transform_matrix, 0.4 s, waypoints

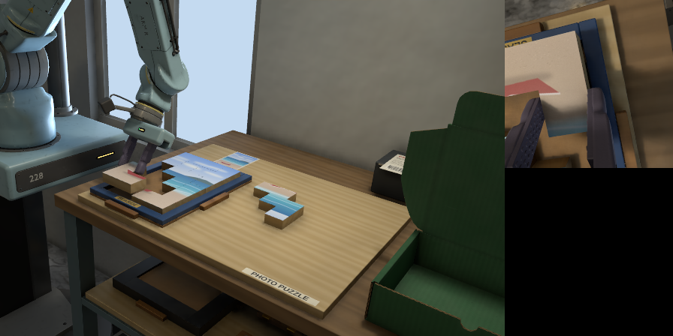R 354 46 67, -1 -55 -83, -100 1 0, 38. Base. Camera 1070 -578 456, -51 77 -38, 82 57 8
matrix: -0.012 -1.000 -0.008 0.354 -0.833 0.015 -0.553 0.046 0.553 0.000 -0.833 0.067; gripper: 0.038
base: 0.000 0.000 0.000

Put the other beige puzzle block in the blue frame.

matrix: -0.013 -1.000 -0.008 0.356 -0.833 0.015 -0.554 0.046 0.554 -0.001 -0.833 0.057; gripper: 0.029
